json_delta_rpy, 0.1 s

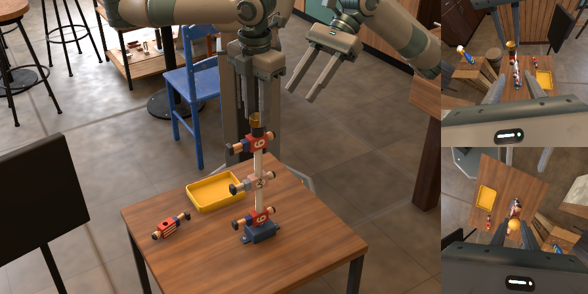R 677 -16 377, 0 0 -100, 76 65 0, 35. L 587 95 381, 48 -60 -64, -78 -62 0, 54. Base. Camera 1607 -67 978, -81 -3 -59, 1 100 -6

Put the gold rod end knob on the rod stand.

{"right": {"rotation": {"roll": 0.1, "pitch": 0.0, "yaw": 11.5}, "grip": 0.20}}
